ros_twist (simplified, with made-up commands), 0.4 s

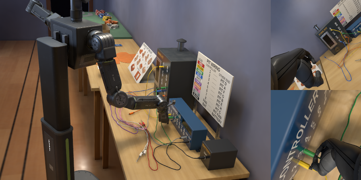R 490 -344 41, 75 46 -48, -25 -47 -85, 0, tips 14 33 89, 16 48 90, 5 37 56, -8 35 49, -18 35 44. L 398 300 354, 29 -17 -94, -81 47 -34, 13, tips 14 -22 90, 14 -58 92, 5 -37 62, -8 -34 55, -18 -33 50. Base. Camera -832 -1374 994, 64 65 -42, 73 -68 5

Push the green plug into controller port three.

right_twist: {linear: {x: -0.007, y: 0.000, z: 0.002}, angular: {x: 0.00, y: 0.00, z: 0.00}}
right_gripper: {position: 0.012}
right_thumb: {thumb_x: -0.001, thumb_y: -0.023, thumb_z: 0.002}
right_index: {index_x: -0.004, index_y: 0.029, index_z: 0.008}
right_middle: {middle_x: 0.000, middle_y: 0.001, middle_z: 0.004}
right_ring: {ring_x: 0.000, ring_y: -0.002, ring_z: 0.010}
right_little: {little_x: 0.000, little_y: -0.002, little_z: 0.006}
left_twist: {linear: {x: 0.000, y: 0.001, z: 0.000}, angular: {x: 0.00, y: 0.00, z: 0.00}}
left_gripper: {position: 0.013}
left_thumb: {thumb_x: 0.000, thumb_y: 0.000, thumb_z: 0.000}
left_index: {index_x: 0.000, index_y: 0.000, index_z: 0.000}
left_middle: {middle_x: 0.000, middle_y: 0.000, middle_z: 0.000}
left_ring: {ring_x: 0.000, ring_y: 0.000, ring_z: 0.000}
left_little: {little_x: 0.000, little_y: 0.000, little_z: 0.000}
cmd_vel: {linear: {x: 0.000, y: 0.000}, angular: {z: 0.000}}
